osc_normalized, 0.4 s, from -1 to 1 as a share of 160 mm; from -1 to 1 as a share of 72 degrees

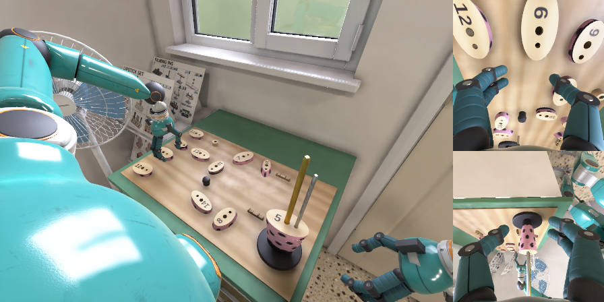R 428 -180 122, -10 55 -83, -98 -19 0, 64, tips 0 -41 145, 12 40 147, -12 40 147. L 398 478 66, 1 -7 -100, 98 18 0, 69, tips 0 44 145, 12 -42 147, -12 -42 147. Base. Camera 118 -119 564, 55 55 -63, 71 -71 -1

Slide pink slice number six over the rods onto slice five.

[0.000, 0.000, 0.000, 0.000, 0.000, 0.000, -0.02, 0.000, 0.000, 0.000, 0.000, 0.000, 0.000, 0.000, 0.000, 0.000, -0.003, 0.407, -0.109, 0.039, 0.007, 0.006, -0.09, 0.000, 0.000, 0.000, 0.000, 0.000, 0.000, 0.000, 0.000, 0.000, 0.000, 0.000, 0.000]
